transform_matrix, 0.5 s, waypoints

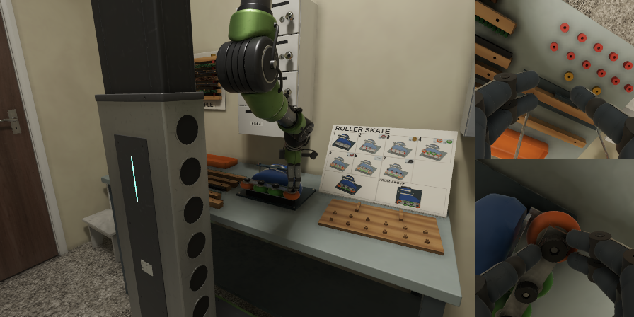R 321 -172 86, -1 0 -100, -83 -56 1, 22, tips 0 -21 145, 12 19 146, -12 18 147. L 219 500 278, 0 0 -100, -40 92 0, 28, tips 0 23 146, 12 -22 146, -12 -22 146. Base. Camera -499 -523 426, 79 56 -26, 58 -82 -3
right matrix: 0.557 -0.830 -0.006 0.321 -0.830 -0.557 -0.002 -0.172 -0.002 0.006 -1.000 0.086; gripper: 0.022; thumb: 0.000 -0.021 0.145; index: 0.012 0.019 0.146; middle: -0.012 0.018 0.147
left matrix: -0.917 -0.398 -0.001 0.219 -0.398 0.917 0.001 0.500 0.001 0.002 -1.000 0.278; gripper: 0.028; thumb: 0.000 0.023 0.146; index: 0.012 -0.022 0.146; middle: -0.012 -0.022 0.146
base: 0.000 0.000 0.000

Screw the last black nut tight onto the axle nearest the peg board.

right matrix: 0.991 0.134 0.000 0.321 0.134 -0.991 -0.002 -0.170 -0.001 0.002 -1.000 0.087; gripper: 0.024; index: 0.012 0.020 0.146; middle: -0.012 0.020 0.147
left matrix: -0.917 -0.398 -0.001 0.219 -0.398 0.917 0.001 0.500 0.001 0.001 -1.000 0.278; index: 0.012 -0.023 0.147
